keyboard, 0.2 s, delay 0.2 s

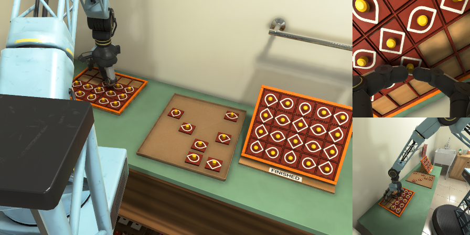R -261 745 1110, -4 100 7, -53 -8 85, 6, tips 0 -17 158, 30 111 168, 0 12 161, -30 111 168. Camera 772, 2 64 77, 100 -4 0

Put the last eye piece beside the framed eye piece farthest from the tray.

> d10 r9 s4 z16 thumb 0 -5 0 index 0 8 -6 middle 0 6 0 ring 0 8 -6
